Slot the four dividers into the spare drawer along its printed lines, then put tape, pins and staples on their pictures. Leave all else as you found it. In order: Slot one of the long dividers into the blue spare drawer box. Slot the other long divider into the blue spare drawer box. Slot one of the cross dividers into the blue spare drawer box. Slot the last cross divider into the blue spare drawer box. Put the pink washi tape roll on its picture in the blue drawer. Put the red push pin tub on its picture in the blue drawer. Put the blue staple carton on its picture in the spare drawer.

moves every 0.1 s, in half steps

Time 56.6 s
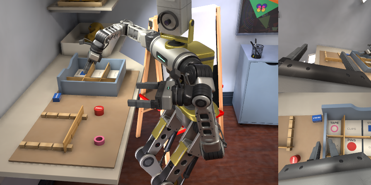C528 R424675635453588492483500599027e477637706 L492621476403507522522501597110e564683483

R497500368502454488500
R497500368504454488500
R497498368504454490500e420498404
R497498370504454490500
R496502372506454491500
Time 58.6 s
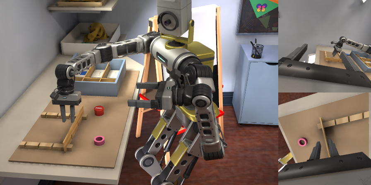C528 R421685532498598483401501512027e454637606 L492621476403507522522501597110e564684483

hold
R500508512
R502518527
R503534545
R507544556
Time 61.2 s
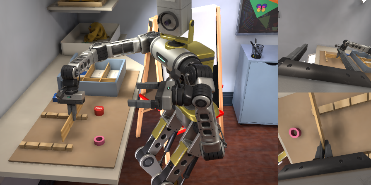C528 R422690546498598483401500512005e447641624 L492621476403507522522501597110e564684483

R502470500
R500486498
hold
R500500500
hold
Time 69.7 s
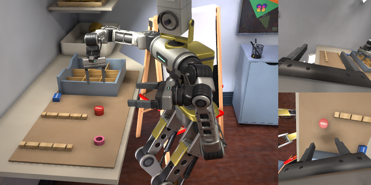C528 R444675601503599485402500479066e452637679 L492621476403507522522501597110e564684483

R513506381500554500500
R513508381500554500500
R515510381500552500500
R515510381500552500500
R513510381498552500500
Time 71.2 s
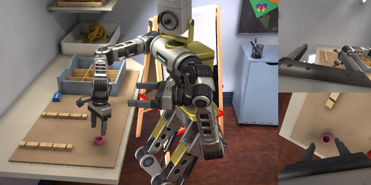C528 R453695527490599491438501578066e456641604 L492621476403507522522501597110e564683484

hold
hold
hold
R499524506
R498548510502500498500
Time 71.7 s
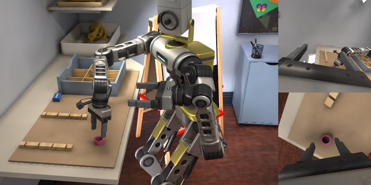C528 R453697528490599491438501578066e455642605 L492621476403507522522501597110e564684484

R499558508
R502550502
R502538500
R500524500
R500512500
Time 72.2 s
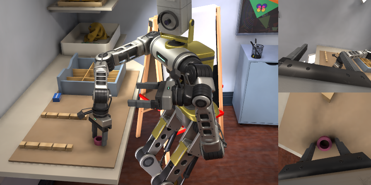C528 R453709529490599492438500578066e456648605 L492621476403507522522500597110e564684484

hold
hold
R500500500500500500477
hold
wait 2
R500498500
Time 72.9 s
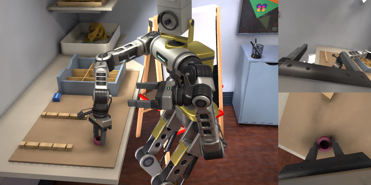C528 R453709529490599492438500578044e456648605 L492621476403507522522501597110e564684484

R500488500
R500474500
R500452500
R500434500
R500428500
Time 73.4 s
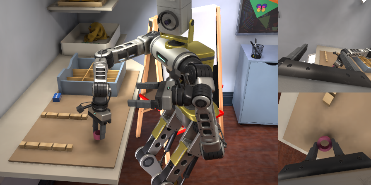C528 R453699529490599492438500578044e455643605 L492621476403507522522501597110e564684484

R500434500
R500452500
R500470500
R500486500
hold
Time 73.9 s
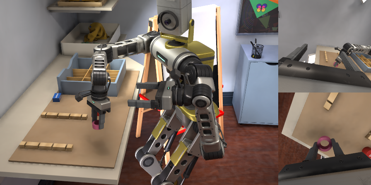C528 R453688529490599492438500578044e455637605 L492621476403507522522500597110e564684484

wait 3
R500502500
hold
R502502500
hold
R500500500
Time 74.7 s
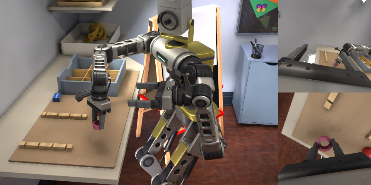C528 R453688529490599492438500578044e455638605 L492621476403507522522501597110e564684484

hold
R497496508
R490492523
R480482547
R469472576
R460464597
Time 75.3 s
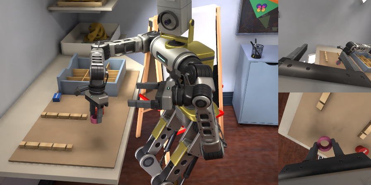C528 R449685539490599492438500578044e450636615 L492621476403507522522500597110e564684484

R456462606
R456462610
R456464612
R456470612
R456478612
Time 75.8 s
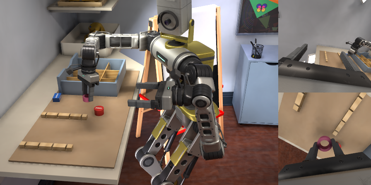C528 R438676566490599492438501578044e444633644 L492621476403507522522501597110e564684484

R455488614
R453494616
R453500616
R455504616
R455504616
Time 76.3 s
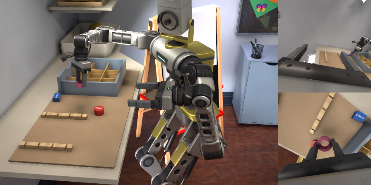C528 R424674600490599492438501578044e449634672 L492621476403507522522500597110e564684484

R453502614
R453504614
R453504616
R453502616
R453502616
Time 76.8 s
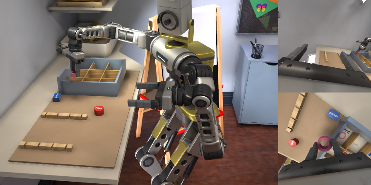C528 R413674628490599492438501578044e460636692 L492621476403507522522500597110e564684484

R459510605
R468520584
R479528553
R490534525
R497528506
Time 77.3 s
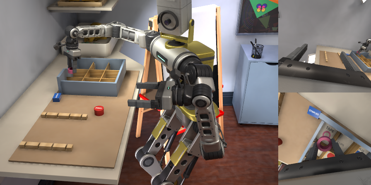C528 R404680651491599492438501578044e466637698 L492621476403507522522501597110e564684484

hold
R500502498
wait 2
R500500500
R500504500
R500518500
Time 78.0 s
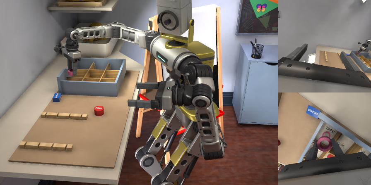C528 R404682650490599492438500578044e466638698 L492621476403507522522501597110e564684484

R500538500502502500500e502502502
R500566502e504510503
R500584502e504516503
R502584500
R500570500
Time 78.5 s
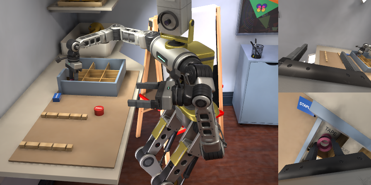C528 R404698651490599493439499579044e467641698 L492621476403507522522501597110e564684483

R500548500
R500530500
R500514498
hold
hold
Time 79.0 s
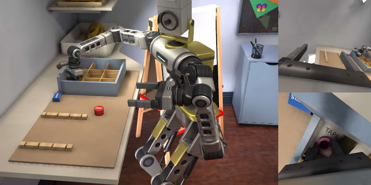C528 R404707651490599493439499579043e467643698 L492621476403507522522501597110e564684483

hold
R500500500500500500508
hold
hold
hold
R500490500
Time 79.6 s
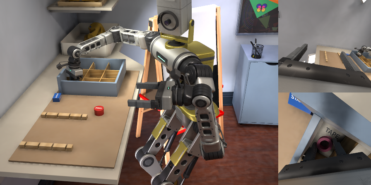C528 R404707651490599493439499579051e467643698 L492621476403507522522501597110e564684483

R500474500
R500446500
R500416500
R503400494498498500500
R510400485498494502500
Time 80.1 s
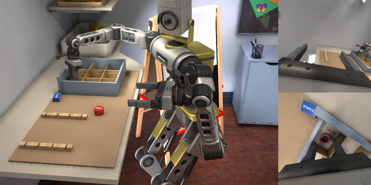C528 R405690650490599492438500579051e467639699 L492621476403507522522501597110e564684483

R522418467495486505519
R538442443492478509500
R552464419488472512500
R563480399483466516500e503496505
R570492390479462515500e500496500
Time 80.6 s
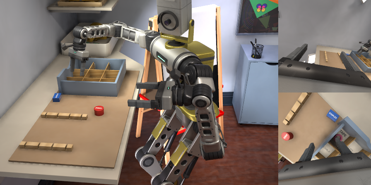C528 R416676633483597481423499563070e468637700 L492621476403507522522501597110e564684483

R573498388478460513500
R575502388478460511500
R575506387478460509500
R575510388476460508500
R574516390475460506500
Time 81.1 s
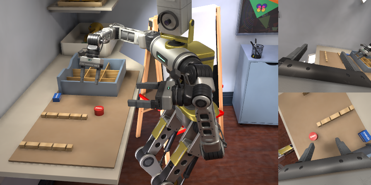C528 R436677602485588456405499531070e464639695 L492621476403507522522500597110e564684484

R563532409479466505500e475522468
R545554434486476502500e482524475
R526564464490486500500
R510562485
R502546498
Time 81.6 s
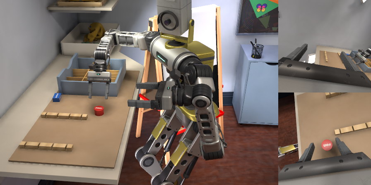C528 R447690587493582443401500512070e460646690 L492621476403507522522501597110e564684484

hold
hold
R498500500
hold
R498514502
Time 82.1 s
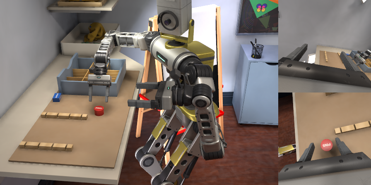C528 R447693587493582443401500512070e460647690 L492621476403507522522501597110e564684484

R496536501
R496552501
R500554502
R502544500
R500532500
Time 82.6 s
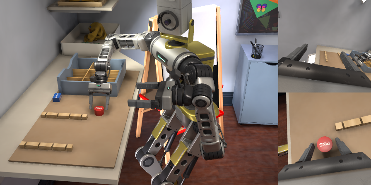C528 R446705587493582443401500512070e461651690 L492621476403507522522501597110e564684484

R500518500
hold
R500500500
R500500500500500500477
hold
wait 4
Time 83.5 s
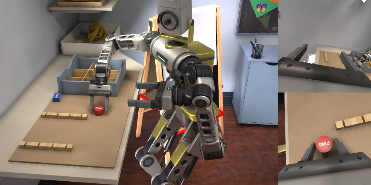C528 R446707587493582443401500512049e461652689 L492621476403507522522501597110e564684484

hold
hold
R500498500
R500488500
R498474500
R498452500
